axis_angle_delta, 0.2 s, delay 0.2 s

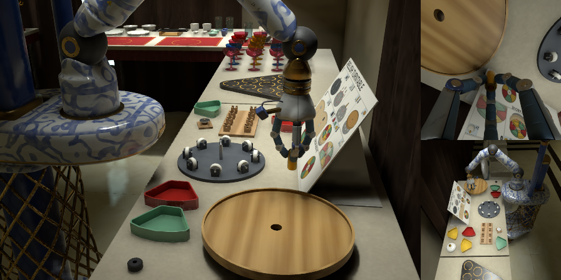R 565 -53 136, -1 0 -100, -11 99 0, 16, tips 0 -16 146, 14 8 146, -14 8 146. Base. Camera 542 -1007 574, -16 91 -39, 99 17 -2

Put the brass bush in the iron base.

position: 0.0 0.0 0.1; gripper: 0.1; thumb: 0.0 1.0 -0.5; index: -1.3 -0.8 -0.7; middle: 1.2 -0.7 -0.6
base: -6.4 5.6 0.0
